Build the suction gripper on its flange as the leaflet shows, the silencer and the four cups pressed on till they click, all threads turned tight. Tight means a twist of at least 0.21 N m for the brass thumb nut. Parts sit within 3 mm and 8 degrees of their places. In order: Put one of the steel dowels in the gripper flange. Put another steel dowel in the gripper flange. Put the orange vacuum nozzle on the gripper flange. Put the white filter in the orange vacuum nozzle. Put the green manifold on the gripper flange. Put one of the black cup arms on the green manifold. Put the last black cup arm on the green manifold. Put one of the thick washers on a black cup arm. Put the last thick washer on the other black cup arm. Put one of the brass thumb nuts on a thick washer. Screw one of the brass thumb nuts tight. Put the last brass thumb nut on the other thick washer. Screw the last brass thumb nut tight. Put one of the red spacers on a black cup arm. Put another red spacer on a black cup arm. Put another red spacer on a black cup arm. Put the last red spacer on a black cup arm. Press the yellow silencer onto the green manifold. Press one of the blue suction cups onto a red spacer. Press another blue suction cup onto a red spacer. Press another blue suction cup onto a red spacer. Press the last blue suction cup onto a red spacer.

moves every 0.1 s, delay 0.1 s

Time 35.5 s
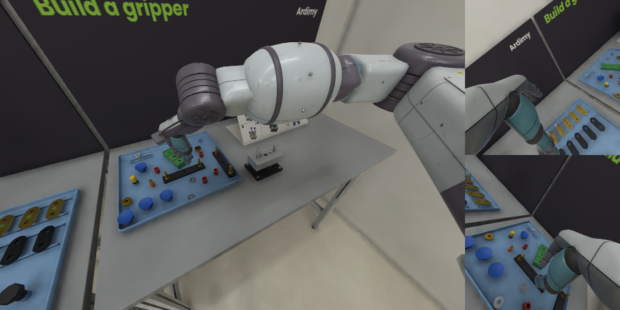C542 R457583339500600507427495568009t522537653i524579655m509554593e588525341 L347523278500600500525500403119t521514652i530370654m506370654e338550176 E485542

R455512490
R462515491499500502500
R471516493499501502500
R480517495499501502500e479511503
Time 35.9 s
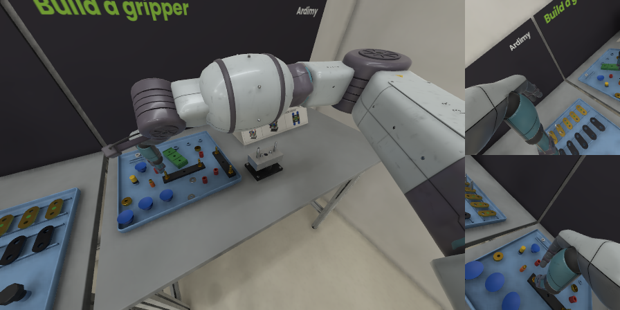C542 R439588335498600504427496569009t522537653i524579655m509554593e571530345 L347523278500600500525500403119t521514652i530370654m506370654e338550176 E485542

R488516497
R495513499
R499509500
hold
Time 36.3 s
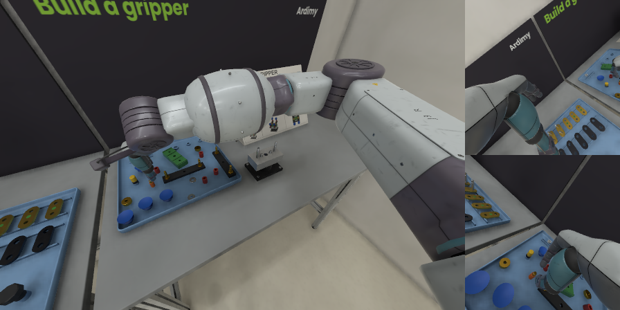C542 R434594334497600503428495569009t522537653i524579655m509554593e567533345 L347523278500600500525500403119t521514652i530370654m506370654e338550176 E485542

hold
hold
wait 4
R497505499
R495510499
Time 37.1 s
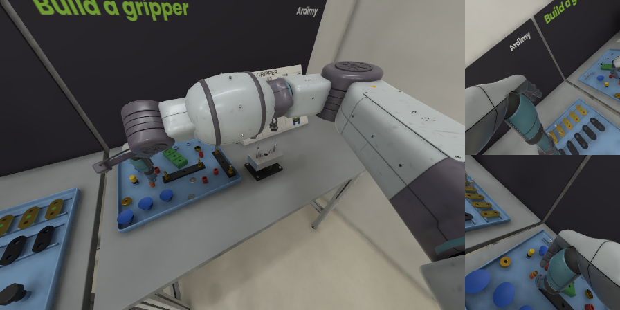C542 R434595334496600504428495569009t522537653i524579655m509554593e567534345 L347523278500600500525500403119t521514652i530370654m506370654e338550176 E485542

R496513499
R499512499
R500509500
R500506500e500501500
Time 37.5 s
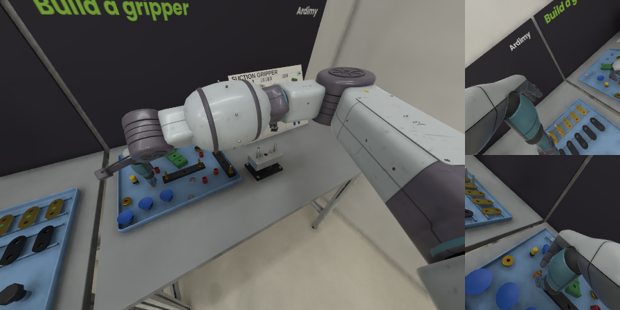C542 R433601333497600504428495569009t522537653i524579655m509554593e566537346 L347523278500600500525500403119t521514652i530370654m506370654e338550176 E485542

hold
hold
hold
hold
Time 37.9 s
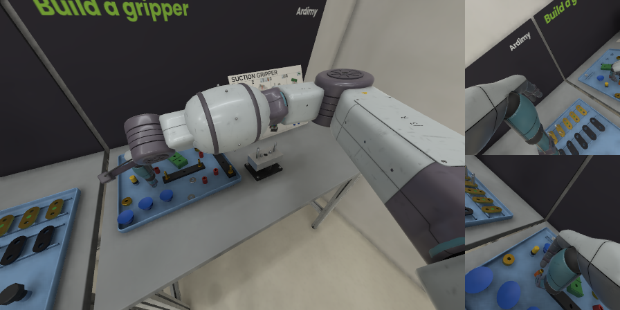C542 R433602333496600504428495569009t522537653i524579655m509554593e565537346 L347524279500600500525500403119t521514652i530370654m506370654e338551176 E485542

Ri500498500
Rt499504500i500495500
hold
Rt500504500i501495500
Rt500504500i501495500
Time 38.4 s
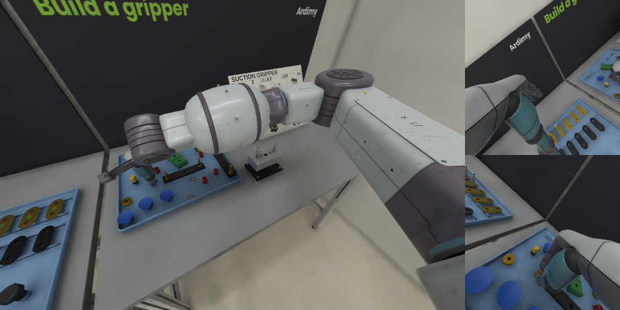C542 R433602333496600504428495569003t521541653i524574655m509554593e565537346 L347524279500600500525500403119t521514652i530370654m506370654e338551176 E485542

Ri500495500
Rt500503500i500495500
Rt500499500i500498499
Rt501504499i501495498m500500499
